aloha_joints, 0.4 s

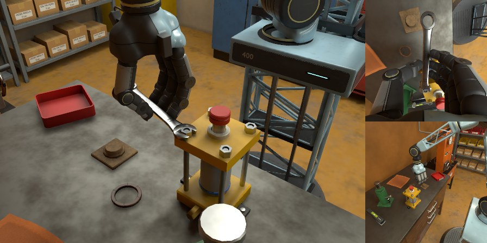R joints 40 25 48 109 -19 59 -146, 633 -9 1068, -7 3 -100, -95 29 7, 12, tips 0 -19 175, 30 16 177, 0 16 178, -30 16 178. Torso joints 490. Base. Camera 1010 342 1398, -65 -49 -58, -61 79 0
[0.693, 0.437, 0.836, 1.899, -0.336, 1.032, -2.553, 0.08, 0.000, -0.019, 0.175, 0.030, 0.016, 0.177, 0.000, 0.016, 0.178, -0.030, 0.016, 0.178, 0.490, 0.000, 0.000, 0.000]

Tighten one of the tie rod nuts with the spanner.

[0.680, 0.371, 0.803, 1.966, -0.254, 0.984, -2.336, 0.00, 0.000, 0.003, 0.166, 0.030, 0.004, 0.173, 0.000, 0.002, 0.172, -0.030, 0.004, 0.173, 0.490, 0.000, 0.000, 0.000]
